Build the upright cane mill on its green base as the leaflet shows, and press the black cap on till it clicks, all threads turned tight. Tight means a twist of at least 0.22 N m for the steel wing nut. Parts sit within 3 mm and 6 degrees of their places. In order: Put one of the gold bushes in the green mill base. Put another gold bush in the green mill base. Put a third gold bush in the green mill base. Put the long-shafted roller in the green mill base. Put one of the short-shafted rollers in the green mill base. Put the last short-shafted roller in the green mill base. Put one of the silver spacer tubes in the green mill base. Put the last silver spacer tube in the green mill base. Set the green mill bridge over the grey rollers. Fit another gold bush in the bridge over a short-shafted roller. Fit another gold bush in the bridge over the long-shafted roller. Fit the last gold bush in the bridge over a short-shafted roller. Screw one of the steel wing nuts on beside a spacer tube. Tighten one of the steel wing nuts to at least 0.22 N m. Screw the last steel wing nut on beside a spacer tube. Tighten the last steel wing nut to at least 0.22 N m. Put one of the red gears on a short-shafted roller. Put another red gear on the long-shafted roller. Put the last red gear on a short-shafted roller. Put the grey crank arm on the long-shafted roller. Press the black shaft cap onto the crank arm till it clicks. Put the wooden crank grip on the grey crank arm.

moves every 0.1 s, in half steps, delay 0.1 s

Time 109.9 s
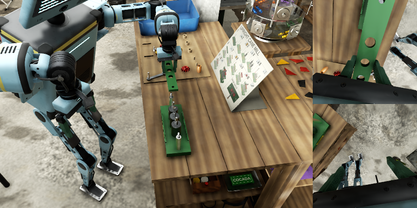C545 R430657390501600500452500412110e353595383 L505703503500600501400500492044e496657579

L488482389e522494395
L484490389e515496394
L480496390500502500500e508498393
L478498391e499498394
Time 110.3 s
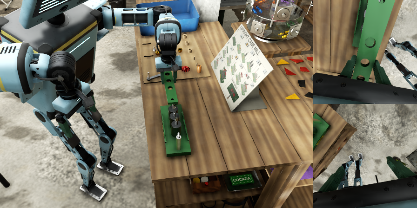C545 R430657390501600500452500412110e353595383 L502701479500600501400500493044e499657555

L475502390e491498396
L473508395e485500401
L477510413e483502420
L485506439497502499500e485502443
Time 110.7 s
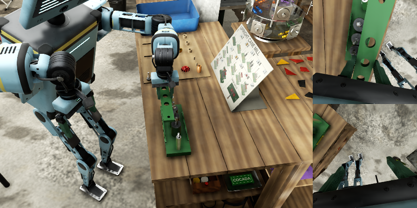C545 R430657389501600500452500412110e353595383 L497703457500600501400500493044e496657534

L492502468e491500471
Le498500492
hold
hold
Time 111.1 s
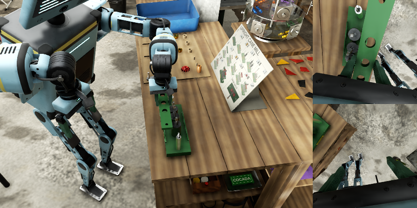C545 R430657390501600500452500412110e353595383 L496705453500600501400501494044e495658530

hold
hold
L519498502
L541502503
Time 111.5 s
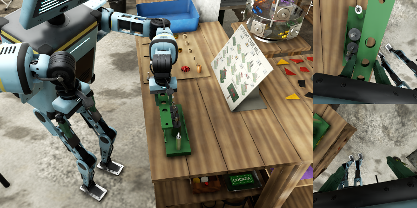C545 R430657390501600500452500412110e353595383 L497705453501600500400501494044e495658530

L554506503
L553512504
L535524504
L514536502
